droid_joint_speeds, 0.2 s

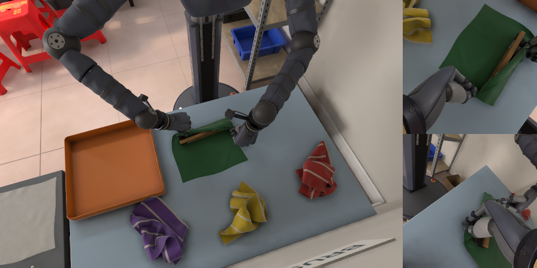R joints 55 62 -96 98 113 -44 -88, 372 -240 16, 0 2 -100, -18 98 2, 0, tips 15 38 125, 24 50 126, 7 50 126, -10 41 57, -21 41 52. L joints 44 6 -62 68 55 -83 33, 451 -43 28, -67 -1 -74, -69 37 62, 0, tips 14 -41 125, 24 -46 124, 7 -49 126, -10 -43 56, -22 -42 51. Torso joints 766. Base. Camera 829 -262 847, -44 10 -89, 28 96 -3

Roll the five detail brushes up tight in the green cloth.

[0.01, 0.00, -0.01, 0.03, -0.03, 0.01, 0.04, 1.00, 0.000, 0.000, 0.000, 0.000, 0.000, 0.000, 0.000, 0.000, 0.000, -0.001, 0.007, -0.002, 0.000, 0.000, 0.000, 0.00, 0.00, 0.00, 0.01, 0.00, 0.00, 0.00, 1.00, 0.000, 0.000, 0.000, 0.000, 0.000, 0.000, 0.000, 0.000, 0.000, 0.000, 0.000, 0.000, 0.000, 0.000, 0.000, 0.000, 0.000, 0.000, 0.00]
